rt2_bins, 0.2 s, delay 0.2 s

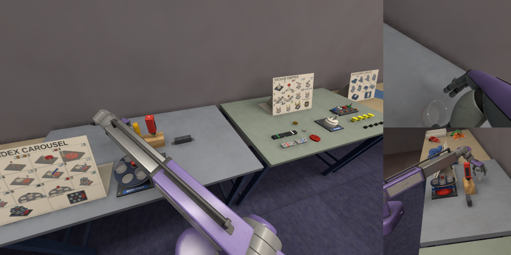R 678 560 61, 0 0 -100, 99 -10 0, 61, tips 15 10 122, 24 85 123, 7 86 123, -9 31 78, -18 32 70. Base. Camera 39 166 644, 74 -6 -67, -8 -100 0

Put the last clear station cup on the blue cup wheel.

0 128 128 122 128 128 128 90 128 128 128 128 128 128 128 128 128 128 128 128 128 128 128 128 128 128
